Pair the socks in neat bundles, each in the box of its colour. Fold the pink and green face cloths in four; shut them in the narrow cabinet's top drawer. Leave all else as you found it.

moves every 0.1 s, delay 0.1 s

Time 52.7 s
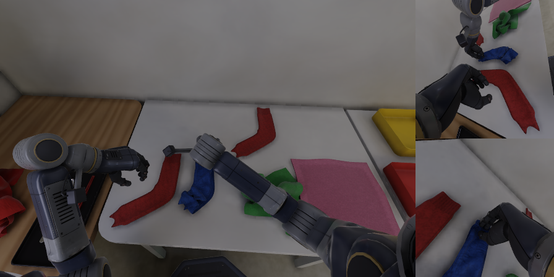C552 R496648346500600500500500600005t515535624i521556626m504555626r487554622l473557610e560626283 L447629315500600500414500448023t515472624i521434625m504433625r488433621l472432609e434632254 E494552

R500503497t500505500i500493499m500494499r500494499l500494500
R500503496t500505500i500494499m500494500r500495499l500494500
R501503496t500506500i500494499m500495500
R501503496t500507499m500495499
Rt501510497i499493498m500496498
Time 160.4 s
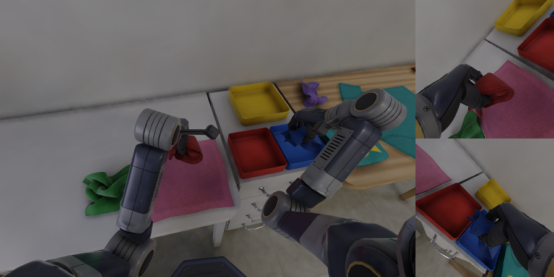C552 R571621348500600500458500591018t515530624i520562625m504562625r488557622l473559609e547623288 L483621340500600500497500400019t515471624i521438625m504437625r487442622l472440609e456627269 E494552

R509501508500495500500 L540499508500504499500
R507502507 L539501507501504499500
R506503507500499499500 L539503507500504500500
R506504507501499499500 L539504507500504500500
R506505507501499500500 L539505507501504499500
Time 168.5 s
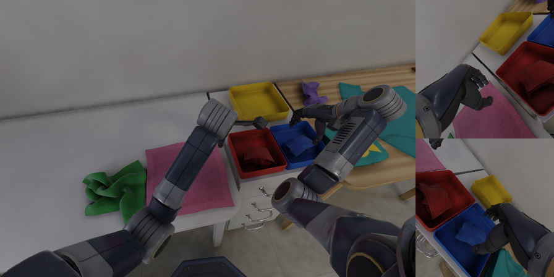C552 R582628359500600500448499585082t515498624i521595626m504596625r487596622l473594607e554619294 L508626351501600500495500400031t515477624i521431625m504431625r488430622l472429609e464621277 E494552

L458501498501495500500t500497500i500501500
L458503499501495500500t500495499i500503500
L458506499500495500500t500501500i500499500
L458508499500495500500i500499500
L458510499501496501500
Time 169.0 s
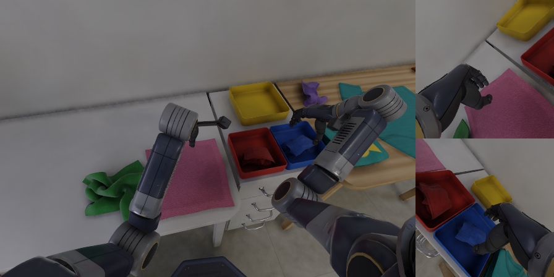C552 R582628359500600500448499585082t515498624i521595626m504596625r487596622l473594607e554619294 L485628351501600501505501400025t515473624i521434625m504432625r488431622l473429609e456626271 E494552

L459512499501496501500
L459514499500495500500
L459516499500495500500
L460516500501495500500
L464515499501496500500
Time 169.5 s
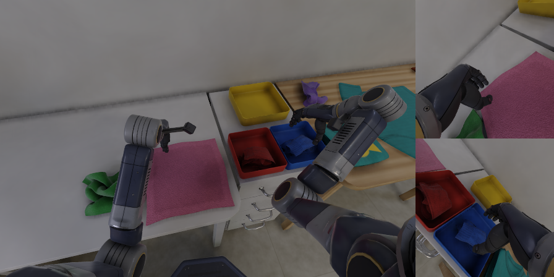C552 R582628359500600500448499585082t515498624i521595626m504596625r487596622l473594607e554619294 L462635351500600501514501401027t515474624i521432625m504432625r488431622l473429609e450630263 E494552

L470513499501497500500
L478510500501497501500
L485508499
L492504499500499500500
hold
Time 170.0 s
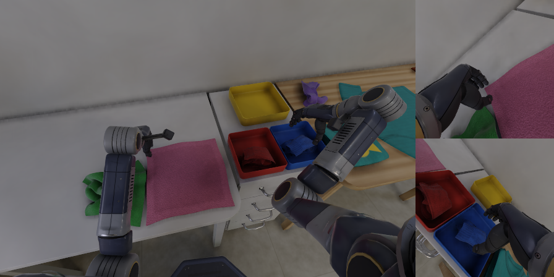C552 R582628359500600500448500585082t515498624i521595626m504596625r487596622l473594607e554619294 L447642351499600503519503402027t515474624i521432625m504432625r488431622l473429609e447632258 E494552

hold
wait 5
R499499499
R498498500499500499500
R495496503499501499500
R492494505499502499500e501499500
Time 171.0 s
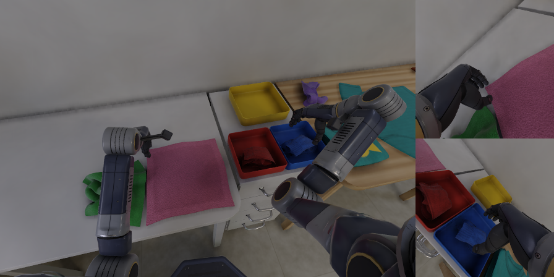C552 R582628359500600500448500585082t515498624i521595626m504596625r487596622l473594607e554619294 L447642351500600503520503402027t515474624i521432625m504432625r488431622l473429609e447632258 E494552

R489493507499504498500e503501498
R486492509499505497500e503501499 L500500499
R482491511499505497500e503501499
R478490513500505497500e505500499
R474490513500506498500e505500499
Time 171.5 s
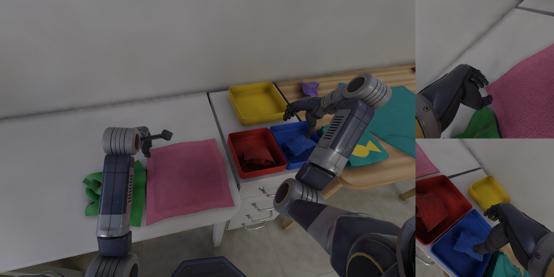C552 R575625364504600497454504589082t515498624i521595626m504596625r487596622l473594607e555619294 L447642351500600502520503402027t515474624i521432625m504432625r488431622l473429609e447632258 E494552

R469491512500507498500e505500499 L500499499
R465491512501507498500e506500499
R461493511502506498500e507500499
R458496508502506499500e507500499
R455499506502506500500e507500499
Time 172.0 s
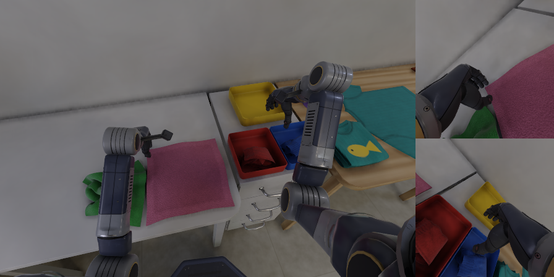C552 R558620371509600497466506594082t515498624i521595626m504596625r487596622l473594607e558619293 L447642351500600502520503402027t515474624i521432625m504432625r488431622l473429609e447632257 E494552

R453502503503506500500e507499500
R453504499503505501500e506499500
R453507496503504502500e506499500
R454510493502503503500e506499500
R457512490502503503500e506498500
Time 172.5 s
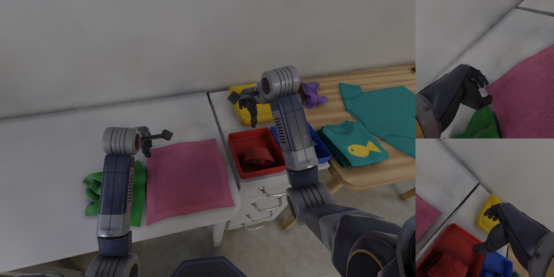C552 R532622373508600501475501597082t515498624i521595626m504596625r487596622l473594607e562618293 L447642351500600503520503402027t515474624i521432625m504432625r488431622l473429609e447632258 E494552

R461513488501502503500e506498500
R465513487501501504500e505499501
R469513486501501504500e504499501
R474512486500501503500e503499501
R480510488500501502500e502498501
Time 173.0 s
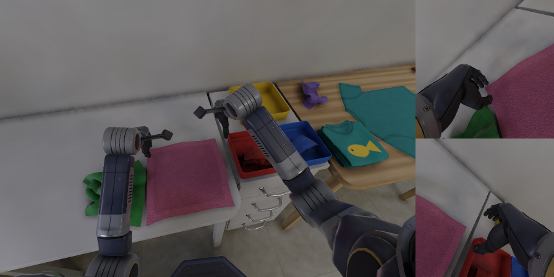C552 R511629367503600503479497598082t515498624i521595626m504596625r487596622l473594607e565618293 L447642351500600502520503402027t515474624i521432625m504432625r488431622l473429609e447632258 E494552

R485508490500501502500e502498501
R490506493499500502500e501499501
R495503496e500500501
R498500498e500499501
hold
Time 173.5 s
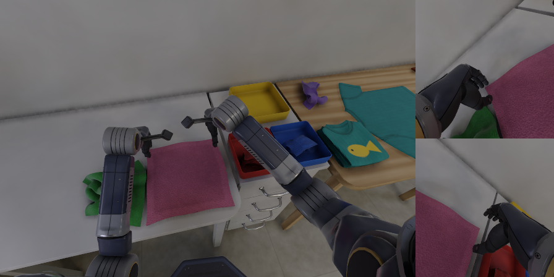C552 R503634363500600502480498598082t515498624i521595626m504596625r487596622l473594607e566617293 L447642351500600502520503402027t515474624i521432625m504432625r488431622l473429609e447632258 E494552

hold
Rt500502500m500498500l500499500
R500501499t500510500i500491500m500490500r500492500l500490502
R500503499t500513500i500489500m500487500r500489500l500487502
R500505499t500513500i500489499m500488500r500489500l499490500
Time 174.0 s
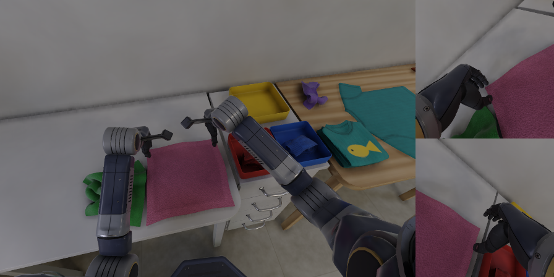C552 R503634363500600502480498598071t515504624i521590626m504590625r487591622l473586610e566617293 L447642351500600503520503402027t515474624i521432625m504432625r488431622l473429609e447632258 E494552

R501506499t500512500i500489500m500488500r500489500
R501506499t500511500i500488500m500488500r500488500l499493499
R500506499t500509500i500488500m500488500r500488500l500496500
R499506499t500508500i500495500m500496500r500494500l500495500
R500506499t500502500i500495500m500496500r500494500l500496500
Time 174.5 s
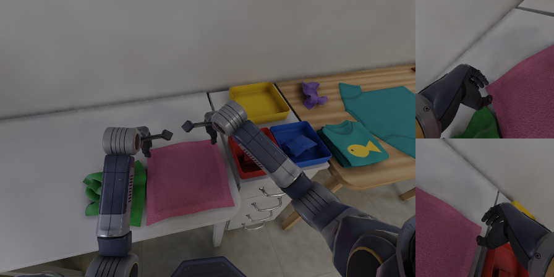C552 R503638363500600502480498598035t515521624i521572625m504570625r487573622l472574609e566619292 L447642351500600503520503402027t515474624i521432625m504432625r488431622l473429609e447632258 E494552

R500506499t500503500i500496500
R500506499i500498500m500499500
R500506499t501510498i500495499m500498500
R500506499t500502500i500499500m500499500
R500506499t501507498i500495499m500497499
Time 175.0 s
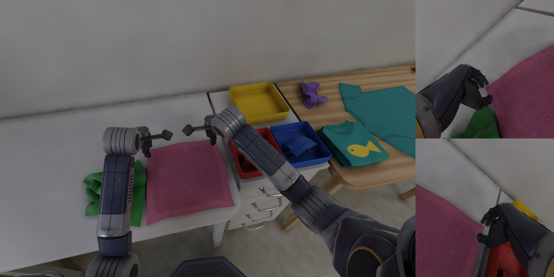C552 R503641363500600502480498598023t515529623i521566625m504568625r487568622l472571609e566620290 L447642351500600503520503402027t515474624i521432625m504432625r488431622l473429609e447632258 E494552

R500505499t500496501i500502500m500501500
R500503499
Ri500503501m500501501
R500500500
hold
